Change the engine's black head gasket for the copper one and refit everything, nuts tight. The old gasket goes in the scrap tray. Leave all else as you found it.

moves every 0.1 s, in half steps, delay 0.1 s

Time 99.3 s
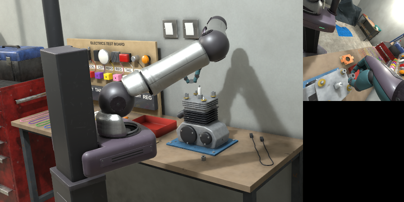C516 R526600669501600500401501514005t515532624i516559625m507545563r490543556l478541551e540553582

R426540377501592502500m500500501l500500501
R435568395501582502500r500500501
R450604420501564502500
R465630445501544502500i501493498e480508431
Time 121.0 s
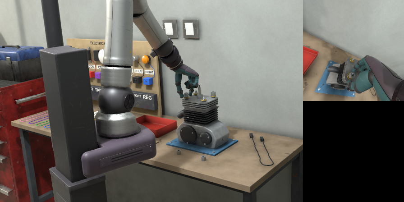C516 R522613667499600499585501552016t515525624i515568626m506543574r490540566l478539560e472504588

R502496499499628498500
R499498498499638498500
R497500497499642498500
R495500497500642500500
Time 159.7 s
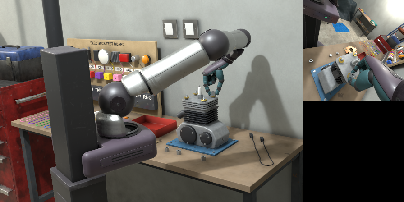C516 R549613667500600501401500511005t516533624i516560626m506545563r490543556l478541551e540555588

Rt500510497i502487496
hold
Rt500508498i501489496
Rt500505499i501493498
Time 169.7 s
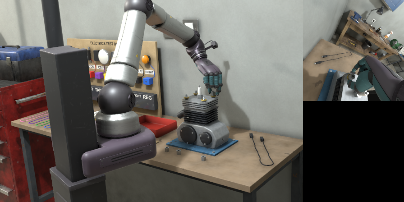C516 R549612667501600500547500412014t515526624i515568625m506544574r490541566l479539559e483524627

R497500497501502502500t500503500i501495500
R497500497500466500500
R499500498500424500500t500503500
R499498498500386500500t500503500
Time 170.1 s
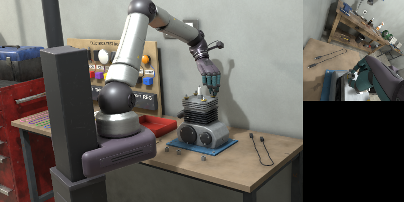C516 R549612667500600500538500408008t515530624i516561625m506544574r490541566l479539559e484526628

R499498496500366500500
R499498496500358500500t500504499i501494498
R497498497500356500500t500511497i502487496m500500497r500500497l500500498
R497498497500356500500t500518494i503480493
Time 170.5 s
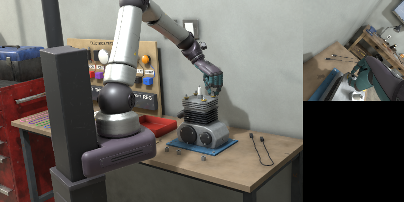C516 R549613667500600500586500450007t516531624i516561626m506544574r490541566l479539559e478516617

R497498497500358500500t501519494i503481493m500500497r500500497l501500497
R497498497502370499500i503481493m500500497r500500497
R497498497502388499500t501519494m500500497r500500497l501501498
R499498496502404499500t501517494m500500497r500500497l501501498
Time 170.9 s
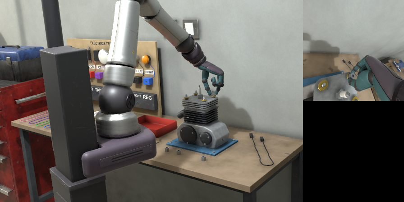C516 R549613667499600499597501524004t516532624i517559625m506544570r490541562l479539556e478509601

R499498496502414499500t501514495i502483494m500500497r500500497l500500498
R501500496502418499500t501512496i501485495m500500497l500500498
R501500496502420499500t501511497i501486495m500500497r500501497l500500498e592516418
R501500496502420499500t502510497i502487495m500500497l500501498e598526418
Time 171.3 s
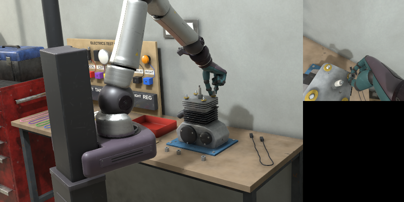C516 R549613667500600499573501568004t515533624i516560626m507544567r490541559l479540554e487508590

R501500496502410501500i502487496
R501500496501394502500t501510497i502488496m500501498r499501499l500501499
R501496496503378503500t501513496i502485495l500501499
R501496496503366503500i503484495r499501499e658626423
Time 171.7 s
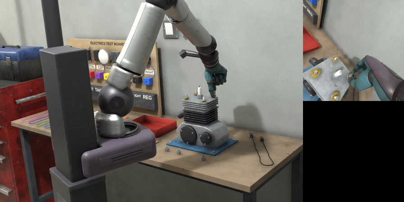C516 R548613667501600498533501594005t515532624i516560625m507544564r490542557l479541552e504514576

R501496496503360503500t502514495r500501499
R501496496503356503500
R501498496503354503500t501513496i501487495
R501498496501354504500t501511497i501488496
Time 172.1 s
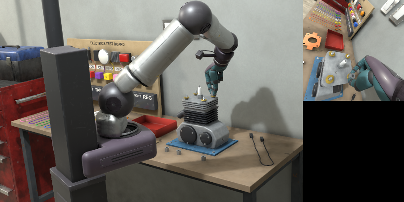C516 R548612667501600499461501592005t515532624i517559626m507545563r490543556l478542551e527533567

R501498496501356502500i501489496
R501498498501356502500
R501498498499372502500t500510497
R501498498499412502500
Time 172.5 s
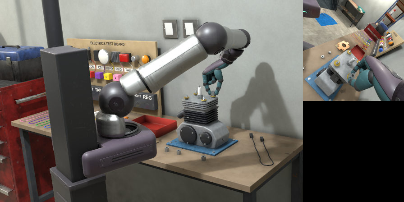C516 R548612667501600500407501537006t516532624i516560626m507545563r490543556l478542551e538549581

hold
Rt499511497i502487496
Rt499512496i503486495
hold
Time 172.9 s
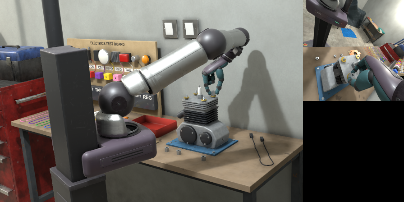C516 R548612667500600500400500499005t516532624i516560626m507545563r490543556l478542551e539554592

Rt499510497i502488496
Rt500504499i500495499
Rt501499500i499501500
R499498498500506500500t501497500i499503500
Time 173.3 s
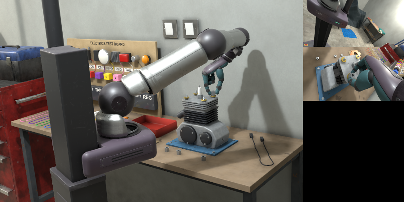C516 R549612667500600500400500499006t515532624i516561626m507545563r490543556l478542551e539554592

R499498498500512500500t501495500i499504499
R499498496500546500500t499494500i499507499m500498503r500500503l500499503
R499498496500586500500t499497501m500499504r500499504
R499498496500620500500i500503500m500499508r500498507l501498506e487446388
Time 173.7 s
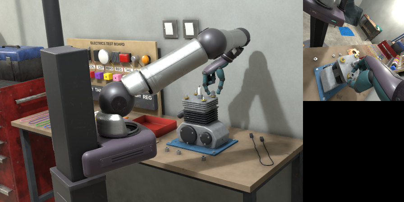C516 R549612667500600500401500511014t516527624i515567625m507544564r490543557l478541552e539553590

R499498496500638500500t499500500m500501505
R499498498502644499500m500500503r500501503l500500503
R499498498502648499500m500500502r500500502l500500502
R499498498502648499500r500500502l500500502
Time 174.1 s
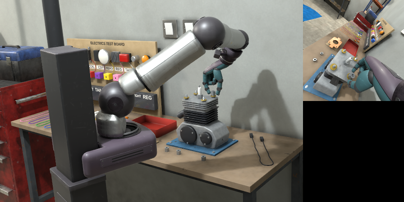C516 R549612667501600499433501575015t515526624i515568625m507544570r490542563l478540557e535543573

R499498496502648499500m499500502r500499503
R499500496502638499500m499500502r500499501
R499500496502628499500m500500502r500499501
R499500496502616499500m500500502
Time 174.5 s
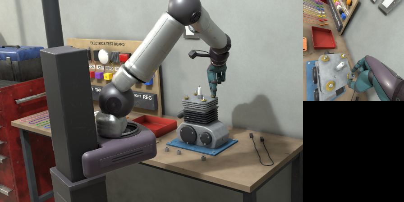C516 R549613667499600498506502600015t515526624i515568625m506543573r490540566l478540559e517523568

R501496496501604498500e363428592
R501494498501594498500
R499492498501586498500e393466582
R499492498501582498500e408478576
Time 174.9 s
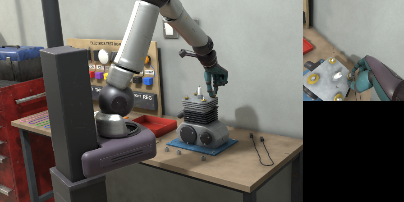C516 R549613667499600499559502581015t515526624i515568625m506543574r490540566l478540559e496510582

R499494498501582498500e421488570
R499494498501582496500
R501494498499588496500
R501494498499606496500
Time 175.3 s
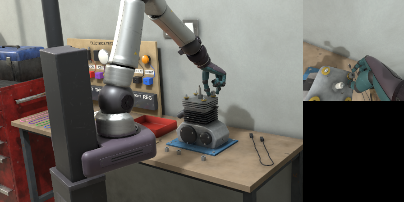C516 R549613667499600500588501547015t515526624i515568625m506543574r490540566l478540559e483508594

R501496498499624498500
R499498498499638498500e492538595
R499498498499644498500
R497498497498646499500
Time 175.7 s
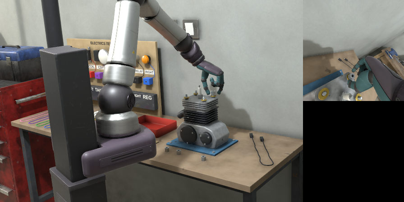C516 R549612667499600501599501483015t515526624i515568625m506543574r490540566l478540559e477510607

R497498497498646499500
R495500497498646501500
R494502500499636502500t500504500i500496500
R496502499499598502500
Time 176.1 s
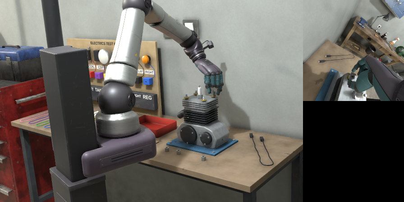C516 R549612667501600501557500418015t515526624i515568625m506543574r490540566l478540559e481520622

Rt500504500i500496500
R497500497499514502500t500504500i500496500
R497500497501486502500i500496500
R499500496501442502500t500499500i500499500
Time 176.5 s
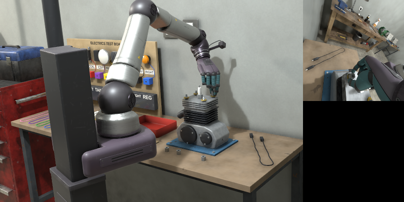C516 R549612667501600500529500404008t515531624i516563625m506543574r490540566l478540559e485527630

R499498496501402502500t500504499i500496499m500500499r500500499
R499498496500372500500t501511496i501490496m500500497r500500497l501500498e462430419
R499496496500360500500t502520493i503481493
R499498496500354500500m500500497r500500497l501500497
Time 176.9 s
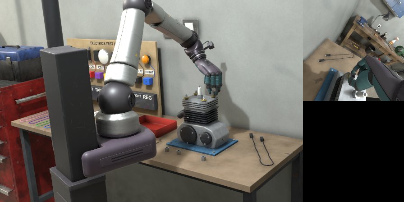C516 R549613667500600500571500430005t516532624i516560624m506544572r490540564l479540558e481521623

R499496496500354500500t501519494i503484494m500500497r500500497
R499496496502352499500m500500497r500500497l500500498
R497496497502358499500m500500497r500500497l500500498
R497498497501374498500m500500497r500500497l500500498
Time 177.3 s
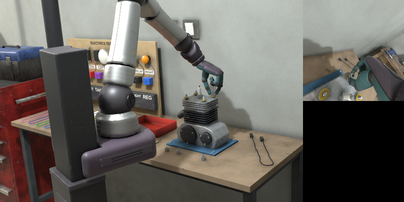C516 R549612667499600500600501502004t516533624i516559624m506544569r490540561l479540555e478511607

R499498496501394498500
R499498496501410498500i502483494m500500497r500501498l500501498
R501498496502416499500
R501498496502418499500e581510425
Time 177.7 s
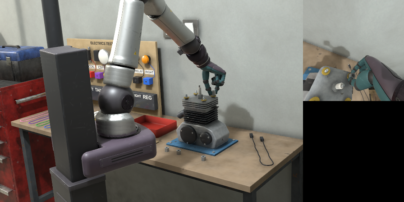C516 R548612667500600499582501557003t516534624i516561625m506544565r490540558l479540553e482508595

R503498495502418501500t501517494i503482493m500501498r499501499l500501498e591518422
R501498498502418501500
R501500498502406501500
R501498498502392501500r500501499
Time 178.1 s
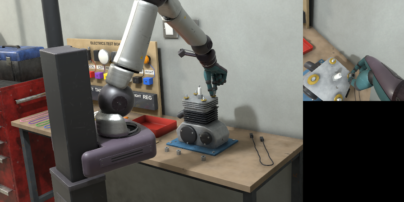C516 R548613667500600498549501587004t515534624i516560625m506545563r490541557l478541551e495510583

R501496498502376501500
R501496498505366503500
R501496498505360503500
R501496498503356503500
